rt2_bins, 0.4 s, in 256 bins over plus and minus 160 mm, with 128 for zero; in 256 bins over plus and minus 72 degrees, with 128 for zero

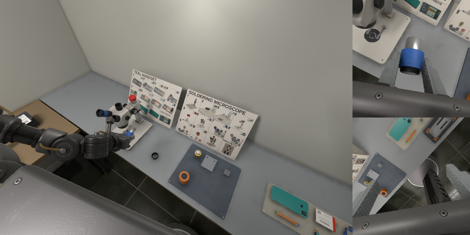R 397 -409 1367, -1 0 -100, -77 -64 1, 110. L 426 382 1042, 70 5 -71, 7 -100 0, 35. Base. Head 20 48. Camera 131 27 1625, 62 23 -75, 34 -94 0

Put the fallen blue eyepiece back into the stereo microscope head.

0 127 128 128 128 128 128 0 129 128 128 128 128 128 196 161 128 131 128 128
